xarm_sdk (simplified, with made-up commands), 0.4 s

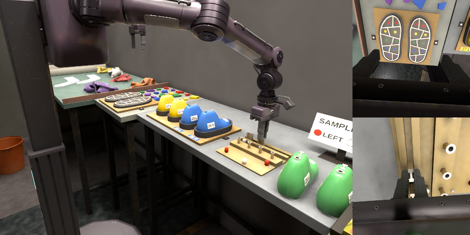R 554 -458 51, -1 0 -100, -100 -2 1, 9. L 482 357 329, 0 0 -100, 0 -100 0, 110. Base. Camera -178 -926 430, 55 76 -35, 81 -59 0
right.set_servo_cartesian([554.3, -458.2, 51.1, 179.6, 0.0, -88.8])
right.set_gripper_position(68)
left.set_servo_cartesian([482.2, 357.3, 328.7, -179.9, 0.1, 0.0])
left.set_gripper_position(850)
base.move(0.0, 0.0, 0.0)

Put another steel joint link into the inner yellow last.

right.set_servo_cartesian([553.5, -451.3, 72.7, 179.6, 0.0, -87.5])
right.set_gripper_position(0)
left.set_servo_cartesian([482.2, 357.2, 328.7, -180.0, 0.1, 0.0])
